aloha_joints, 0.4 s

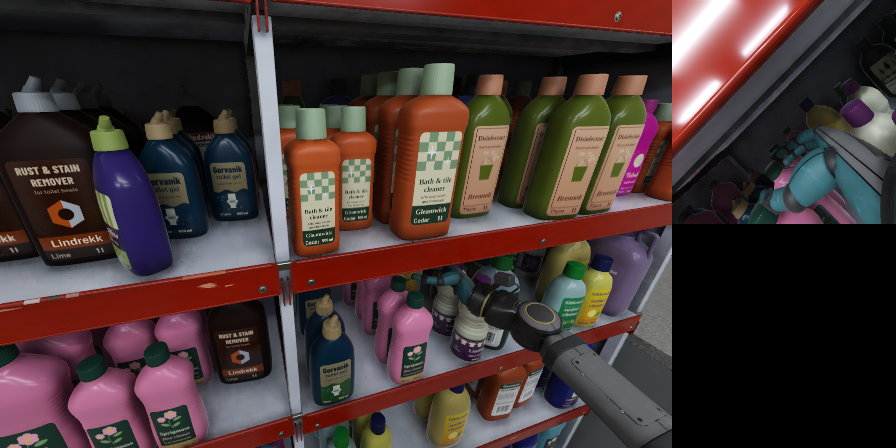R joints -78 -73 -76 108 10 26 15, 507 -82 1267, 31 95 5, 95 -31 -1, 41, tips 12 12 104, 20 65 105, 5 65 105. Torso joints 586. Base. Head -7 24. Camera 30 146 1593, 91 -12 -41, -13 -99 0
[-1.363, -1.266, -1.324, 1.888, 0.180, 0.448, 0.260, 0.50, 0.012, 0.012, 0.104, 0.020, 0.065, 0.105, 0.005, 0.065, 0.105, 0.586, 0.000, 0.000, 0.000, -0.126, 0.420]

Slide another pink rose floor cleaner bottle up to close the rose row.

[-1.463, -1.298, -1.349, 1.939, 0.188, 0.167, 0.231, 0.50, 0.012, 0.012, 0.104, 0.020, 0.065, 0.105, 0.005, 0.065, 0.105, 0.586, 0.000, 0.000, 0.001, -0.124, 0.421]
